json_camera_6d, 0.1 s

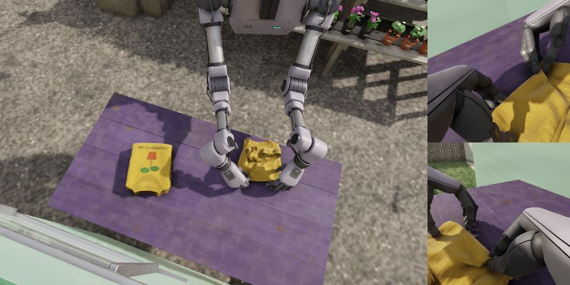R 144 149 1151, 52 17 84, 38 84 -40, 0, tips 15 38 125, 21 51 126, 5 53 127, -11 48 122, -28 48 109. L 265 148 1157, -28 24 93, 45 -82 34, 48, tips 15 -15 125, 23 -78 126, 5 -78 125, -14 -78 122, -35 -79 109. Base. Camera 1138, 1 -41 -91
{"right": {"position": [0.144, 0.149, 1.151], "rotation": [0.767, -0.523, -0.372, 0.376, 0.836, -0.399], "gripper": 0.000, "thumb": [0.015, 0.038, 0.125], "index": [0.021, 0.051, 0.126], "middle": [0.005, 0.053, 0.127], "ring": [-0.011, 0.048, 0.122], "little": [-0.028, 0.048, 0.109]}, "left": {"position": [0.265, 0.148, 1.157], "rotation": [-0.849, -0.514, -0.123, 0.449, -0.824, 0.344], "gripper": 0.048, "thumb": [0.015, -0.015, 0.125], "index": [0.023, -0.078, 0.126], "middle": [0.005, -0.078, 0.125], "ring": [-0.014, -0.078, 0.122], "little": [-0.035, -0.079, 0.109]}, "base": [0.000, 0.000, 0.000]}

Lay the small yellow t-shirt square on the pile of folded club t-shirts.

{"right": {"position": [0.144, 0.149, 1.152], "rotation": [0.767, -0.522, -0.372, 0.376, 0.837, -0.399], "gripper": 0.000, "thumb": [0.022, 0.081, 0.101], "index": [0.019, 0.028, 0.114], "middle": [0.005, 0.038, 0.119], "ring": [-0.011, 0.047, 0.122], "little": [-0.029, 0.049, 0.109]}, "left": {"position": [0.265, 0.148, 1.159], "rotation": [-0.852, -0.511, -0.118, 0.448, -0.826, 0.341], "gripper": 0.048, "thumb": [0.014, -0.016, 0.124], "index": [0.023, -0.078, 0.126], "middle": [0.005, -0.078, 0.125], "ring": [-0.014, -0.078, 0.122], "little": [-0.035, -0.078, 0.110]}, "base": [0.000, 0.000, 0.000]}
